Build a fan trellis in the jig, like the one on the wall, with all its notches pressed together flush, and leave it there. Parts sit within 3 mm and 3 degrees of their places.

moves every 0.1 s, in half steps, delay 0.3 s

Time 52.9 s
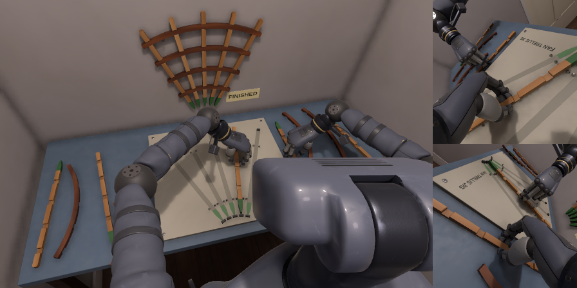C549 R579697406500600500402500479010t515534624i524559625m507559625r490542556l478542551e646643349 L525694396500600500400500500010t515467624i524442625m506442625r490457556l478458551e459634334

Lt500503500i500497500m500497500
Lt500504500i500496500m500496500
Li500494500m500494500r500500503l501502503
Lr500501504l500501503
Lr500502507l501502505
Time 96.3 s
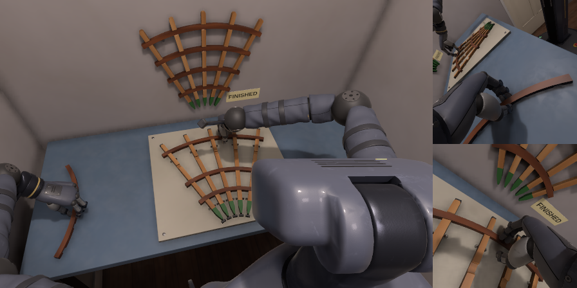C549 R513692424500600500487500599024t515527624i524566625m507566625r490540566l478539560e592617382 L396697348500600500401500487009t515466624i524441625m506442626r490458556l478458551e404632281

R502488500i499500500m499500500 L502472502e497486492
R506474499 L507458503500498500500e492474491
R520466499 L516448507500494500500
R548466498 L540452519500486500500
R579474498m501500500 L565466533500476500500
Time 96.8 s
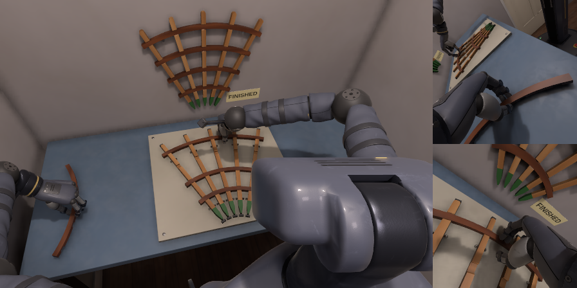C549 R513690424500600500487500599024t515527624i523566625m506567625r490540566l478539560e592615382 L396693348500600500401500487009t515466624i524441625m506442626r490458556l478458551e403629280

R607482497e599486476 L589482545500466500500
R626488498e615486463 L607494554500460500500
R633492497e621492450 L614500557500458500500
R635494496500500500500e616504441 L614500559502458500500t500488496r500499500
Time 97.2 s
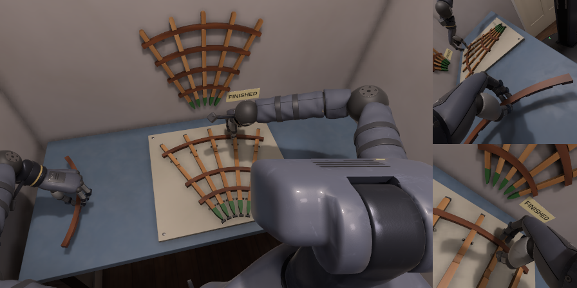C549 R523684423500600500487500599024t515527624i523566625m506566625r490540566l478539560e603612381 L404685352500600500403500477009t515466624i524441625m506442626r490458556l478458551e402627277

R633492497e613504429 L614500559502458500500
R633492497e606506420 L614498559502456500500
R633492495e597516414 L614500559502456500500
R631492497e582518412 L614500559502456500500
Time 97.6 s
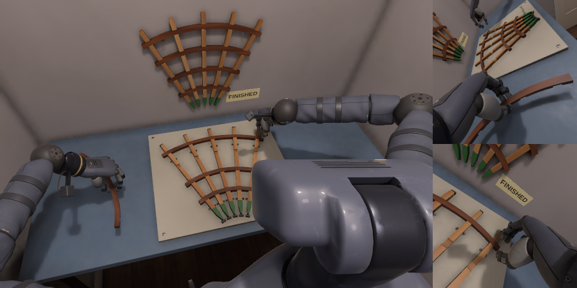C549 R552682423500600500487500599024t515527624i523566625m507566625r490540566l478539560e629611370 L428684365500600499415499448009t515466624i524441625m506442626r490458556l478458551e402627278

R613496496 L614502559500456500500
R589496499 L614500561500458500500
R557496500 L612500561502458500500
R528498499 L612500559502456502500
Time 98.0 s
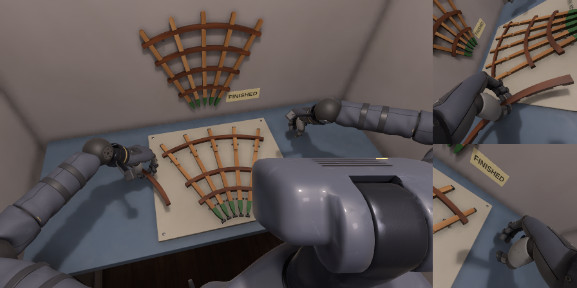C549 R585680421500600501487499599024t515527624i523566625m507566625r490540566l478539560e653614347 L457684379500600499440500420009t514466624i524442625m506442626r490457556l478458551e408623293

L612500559500456502500e577502594
L612502561500456500500e594504595
L612504559502456500500
L609508556502456502500
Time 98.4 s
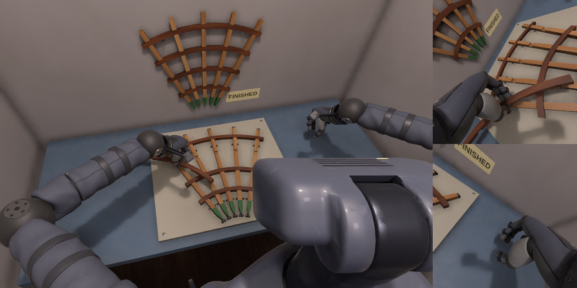C549 R596679421500600500487500599024t515527624i523566625m507566625r490540566l478539560e657616341 L482684392500600499468499405009t514466624i524442625m506442626r490457556l478458551e422623314

R500500500 L594514548500462502500
L576516539500470500500e597514544
L547514524502480500500e563506525
L520512511502490500500
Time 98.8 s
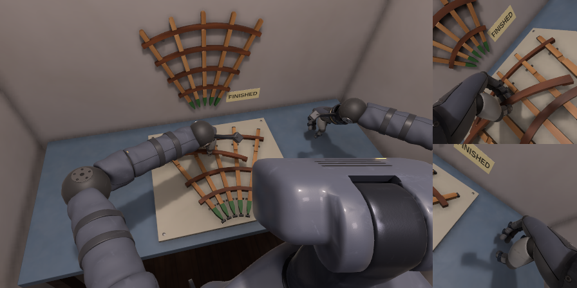C549 R596679421500600500487500599024t515527624i523566625m507566625r490540566l478539560e657616341 L507686405500600500500500400009t514466624i524442625m506442626r490457556l478458551e446626331

L505506505
hold
hold
hold
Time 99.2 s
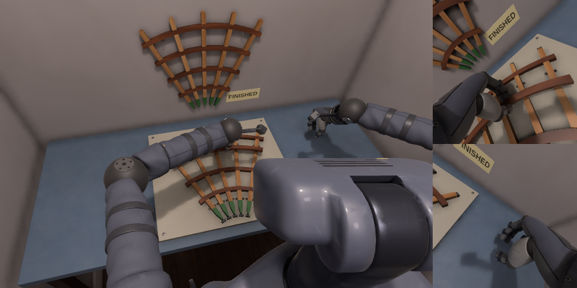C549 R596680421500600500487500599024t515527624i523566625m507566625r490540566l478539560e657616341 L516688409500600500512500401009t514466624i524442625m506442626r490457556l478458551e455627334

L498502498
L498504498500498500500
L498510500
L500516500
L500516500
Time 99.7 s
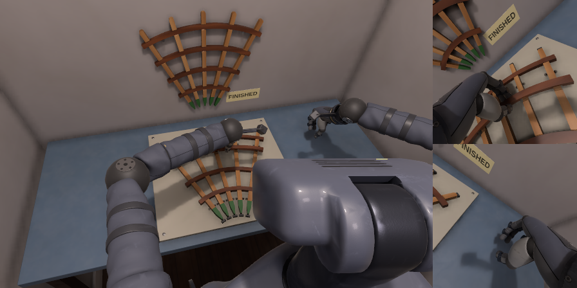C549 R596679421500600500487500599024t515527624i523566625m507566625r490540566l478539560e657616341 L516689410500600500512500401009t514466624i524442625m506442626r490457556l478458551e456628334

L500512500i498506498
L500510498
L502508498t501491497i499505498m500505498
Lt500497499i500502499m500502499
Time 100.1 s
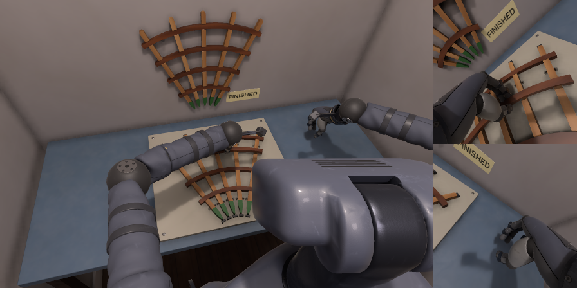C549 R596679421500600500487500599024t515527624i523566625m507566625r490540566l478539560e657616341 L515692410500600500513500401009t514466624i524442625m506442626r490457556l478458551e456629334

Lt500501500i501499500m500499500
L500498500t500502500i501497500m500498500
Lt500503500i500496500m500497500
Lt500504500i500496500m500496500
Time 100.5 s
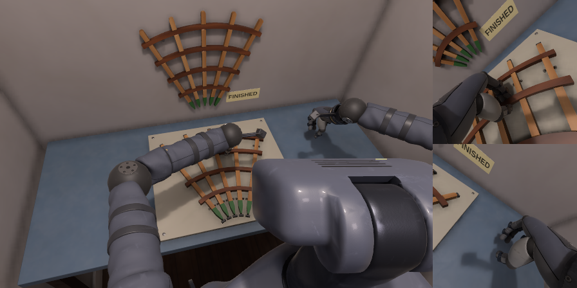C549 R596679421500600500487500599024t515527624i523566625m507566625r490540566l478539560e657616341 L516693410500600500513500401010t514467624i523442625m506441626r490457556l478458551e456631334

Lt501504500i500495500m500494500r500502503l501502502
Lr500503504l501503503
Lr500502506l500502506
hold
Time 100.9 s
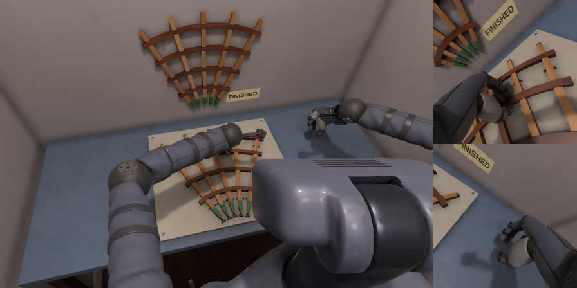C549 R596679421500600500487500599024t515527624i523566625m507566625r490540566l478539560e657616341 L516693410500600500513500401019t514471624i524437625m506437626r490457556l478458551e456630334

Lr500501503
L500494500r500500502l501500502
L500486498r500500502
L499482494r500500502l501500502
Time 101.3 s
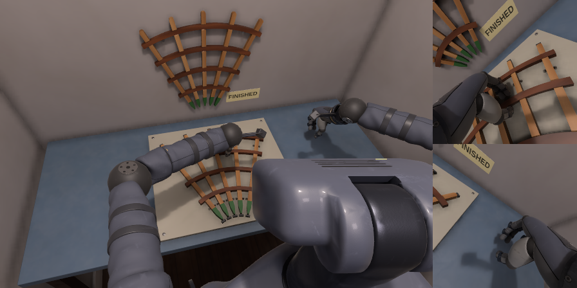C549 R596679421500600500487500599024t515527624i523566625m507566625r490540566l478539560e657616341 L516693410500600500513500401024t515472624i524434625m506433626r490460562l478461557e456630334

L500484488r500500502l500500501
L501492482
L504500477
L503508483
